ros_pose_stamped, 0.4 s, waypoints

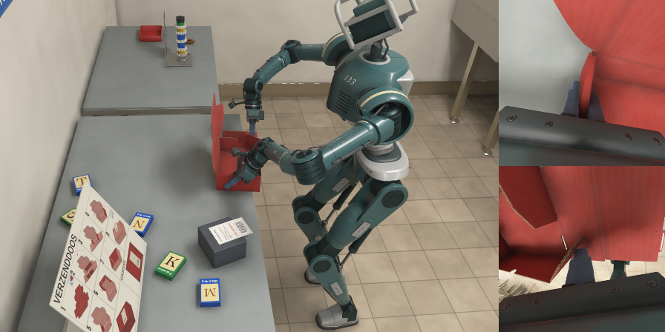R 393 -166 834, 3 44 -90, -11 -89 -44, 0. L 512 101 830, 64 -7 -77, -12 -99 -1, 9. Base. Camera 651 1480 1985, -12 -78 -61, -99 12 4
right_pose: {position: {x: 0.3932, y: -0.1657, z: 0.8341}, orientation: {x: -0.973, y: 0.055, z: -0.002, w: 0.224}}
right_gripper: {position: 0.0000}
left_pose: {position: {x: 0.5125, y: 0.1013, z: 0.8300}, orientation: {x: 0.938, y: -0.057, z: 0.340, w: 0.018}}
left_gripper: {position: 0.0093}
base: {forward: 0.0000, left: 0.0000, turn_left: 0.000}

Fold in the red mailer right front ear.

right_pose: {position: {x: 0.4279, y: -0.1091, z: 0.8374}, orientation: {x: -0.991, y: 0.060, z: 0.000, w: 0.120}}
right_gripper: {position: 0.0001}
left_pose: {position: {x: 0.5125, y: 0.1014, z: 0.8183}, orientation: {x: 0.936, y: -0.056, z: 0.346, w: 0.022}}
left_gripper: {position: 0.0078}
base: {forward: 0.0002, left: -0.0002, turn_left: 0.000}
